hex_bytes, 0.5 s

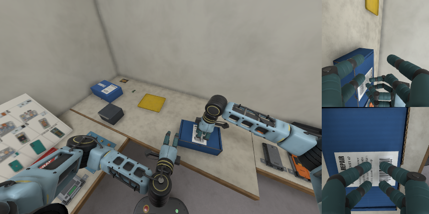R 217 521 299, 0 100 0, -28 0 -96, 12, tips 19 -14 131, 19 14 131, -19 14 131, -19 -14 131. L 53 471 245, 26 34 90, 9 -94 33, 36, tips 19 26 131, 19 -26 132, -19 -26 131, -19 26 131. Base. Head 3 46. Camera 622, 0 72 70, 100 0 0

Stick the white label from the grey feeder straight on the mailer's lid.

7FF85C8D0800800800E258007F28008008008008008008008008008008018047FB800800800AE7800800800800800800800800800800800800800800800800800
